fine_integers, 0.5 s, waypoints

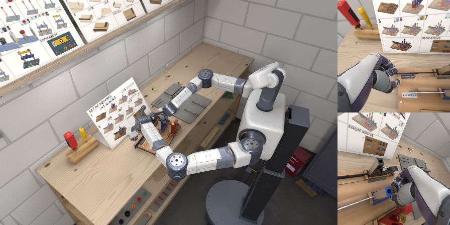R 624 -52 90, 0 0 -100, 66 -75 0, 8, tips 11 30 124, 16 62 124, 7 44 68, -9 39 60, -21 40 54. L 691 154 147, -13 -40 -91, -94 -25 24, 18, tips 15 -31 124, 21 -64 125, 4 -63 125, -12 -64 122, -27 -66 110. Base. Camera 173 970 1253, 26 -67 -70, -93 -36 -1
62447,-5228,8989,29376,11069,16,816,1127,2980,12366,1550,6238,12443,682,4353,6765,-943,3946,6040,-2147,3981,5442,69084,15396,14698,21961,-16101,1876,1794,1480,-3058,12419,2080,-6359,12536,360,-6344,12508,-1217,-6359,12188,-2722,-6584,10973,0,0,0

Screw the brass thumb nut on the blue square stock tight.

62333,-5383,8999,18588,25374,-38,903,1131,2936,12362,1551,6365,12430,679,4360,6893,-950,3957,6077,-2134,3982,5552,69017,15294,14752,21972,-16109,1875,1832,1479,-3064,12419,2084,-6438,12515,358,-6348,12510,-1215,-6356,12190,-2717,-6597,10975,-5,-21,-1
